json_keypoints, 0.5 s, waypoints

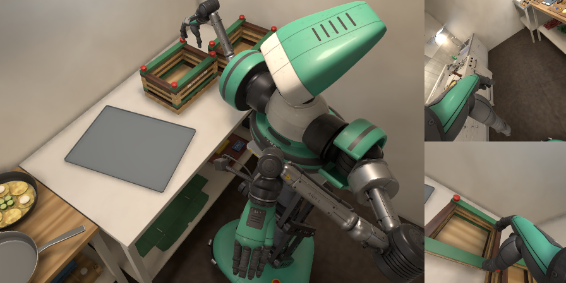R -123 -677 294, 0 0 -100, 6 -100 -1, 80, tips 15 -1 124, 24 94 126, 7 94 126, -10 40 66, -21 39 60. L 409 198 451, 0 1 -100, -87 -50 0, 96, tips 15 12 123, 21 -106 124, 4 -106 125, -13 -107 122, -28 -104 102. Base. Camera 674 420 1244, -40 -49 -77, -76 65 -3
{"right": {"points": [-122.8, -677.8, 413.7, -126.5, -627.2, 293.9, -120.1, -727.3, 293.4], "thumb": [15.0, -0.9, 124.4], "index": [23.8, 94.3, 125.7], "middle": [6.6, 94.4, 125.6], "ring": [-9.7, 40.1, 66.1], "little": [-21.0, 39.0, 59.6]}, "left": {"points": [409.2, 196.9, 570.5, 358.6, 169.4, 450.3, 459.3, 227.0, 450.7], "thumb": [15.1, 12.0, 123.1], "index": [21.1, -105.7, 124.2], "middle": [4.0, -106.3, 125.3], "ring": [-12.5, -106.9, 121.6], "little": [-28.1, -104.4, 102.2]}, "base": [0.0, 0.0, 0.000]}

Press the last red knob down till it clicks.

{"done": true}
